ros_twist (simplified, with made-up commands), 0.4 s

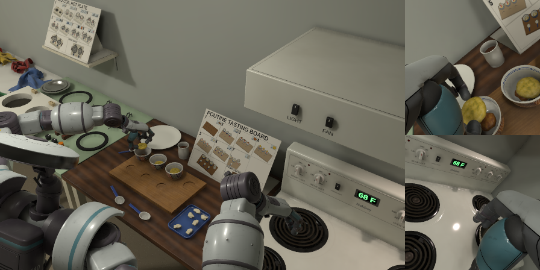R 341 -639 327, -1 0 -100, 63 -78 0, 119, tips 21 -14 152, 30 130 154, 6 130 155. L 796 127 104, 1 0 -100, -91 41 -1, 24, tips 24 -27 133, 25 -88 135, 9 -55 82. Camera -456 -780 1248, 74 34 -58, 41 -91 -1

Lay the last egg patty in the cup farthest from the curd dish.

right_twist: {linear: {x: 0.000, y: 0.000, z: 0.000}, angular: {x: 0.00, y: 0.00, z: 0.00}}
right_gripper: {position: 0.119}
right_thumb: {thumb_x: 0.000, thumb_y: 0.000, thumb_z: 0.000}
right_index: {index_x: 0.000, index_y: 0.000, index_z: 0.000}
right_middle: {middle_x: 0.000, middle_y: 0.000, middle_z: 0.000}
left_twist: {linear: {x: 0.005, y: 0.009, z: -0.048}, angular: {x: 0.00, y: 0.03, z: 0.00}}
left_gripper: {position: 0.009}
left_thumb: {thumb_x: 0.000, thumb_y: 0.000, thumb_z: 0.000}
left_index: {index_x: 0.000, index_y: 0.000, index_z: 0.000}
left_middle: {middle_x: 0.000, middle_y: 0.000, middle_z: 0.000}
